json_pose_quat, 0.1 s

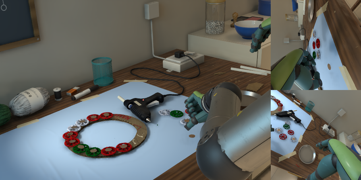R 589 -169 209, 0 0 -100, 99 11 0, 96, tips 15 -12 123, 21 106 124, 4 106 125, -13 107 122, -28 104 102. L 642 108 37, 57 41 -71, -59 81 -1, 9, tips 17 -30 107, 17 -65 108, 7 -43 74, -10 -40 66, -22 -39 59. Camera -120 739 580, 79 -47 -40, -54 -84 -6
{"right": {"position": [0.589, -0.169, 0.209], "rotation": [0.000, -0.668, -0.744, 0.000], "gripper": 0.096, "thumb": [0.015, -0.012, 0.123], "index": [0.021, 0.106, 0.124], "middle": [0.004, 0.106, 0.125], "ring": [-0.013, 0.107, 0.122], "little": [-0.028, 0.104, 0.102]}, "left": {"position": [0.642, 0.108, 0.037], "rotation": [0.361, -0.289, 0.879, 0.112], "gripper": 0.009, "thumb": [0.017, -0.030, 0.107], "index": [0.017, -0.065, 0.108], "middle": [0.007, -0.043, 0.074], "ring": [-0.010, -0.040, 0.066], "little": [-0.022, -0.039, 0.059]}}

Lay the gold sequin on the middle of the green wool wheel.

{"right": {"position": [0.589, -0.170, 0.209]}, "left": {"position": [0.633, 0.107, 0.028], "rotation": [0.361, -0.262, 0.889, 0.104], "gripper": 0.010, "thumb": [0.017, -0.029, 0.107], "index": [0.017, -0.064, 0.108], "middle": [0.007, -0.043, 0.075], "little": [-0.021, -0.039, 0.059]}}
